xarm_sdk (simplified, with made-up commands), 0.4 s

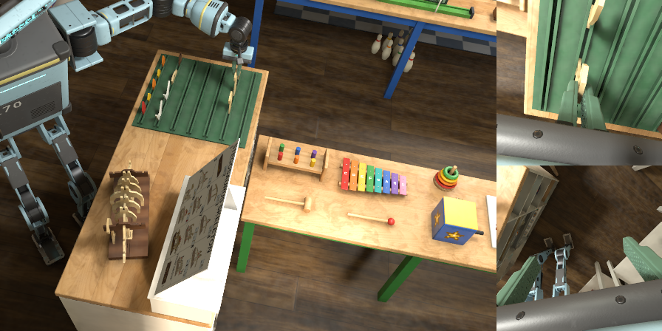R 434 -345 374, 0 0 -100, 0 -100 0, 110. L 252 766 141, 0 0 -100, -74 -67 -1, 7. Base. Camera 1369 -210 1567, -41 42 -81, 61 79 9
right.set_servo_cartesian([433.5, -344.9, 373.5, -179.9, 0.0, -0.1])
right.set_gripper_position(850)
left.set_servo_cartesian([252.2, 766.0, 140.7, -179.7, 0.1, -47.8])
left.set_gripper_position(50)
base.move(0.0, 0.0, 0.0)

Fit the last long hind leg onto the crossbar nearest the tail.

left.set_servo_cartesian([252.6, 766.9, 148.6, -179.7, 0.1, -47.8])
left.set_gripper_position(0)
